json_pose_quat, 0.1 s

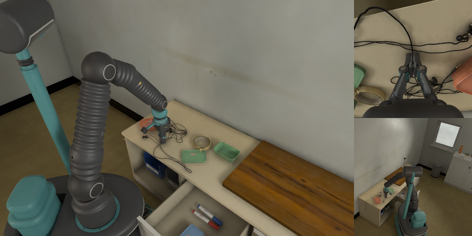R 325 350 414, 0 0 -100, -61 80 0, 1. Camera 399 -596 1282, 0 79 -61, 100 -4 -4
{"arm": {"position": [0.325, 0.350, 0.414], "rotation": [0.000, -0.319, 0.948, -0.001], "gripper": 0.001}}

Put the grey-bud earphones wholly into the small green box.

{"arm": {"gripper": 0.000}}
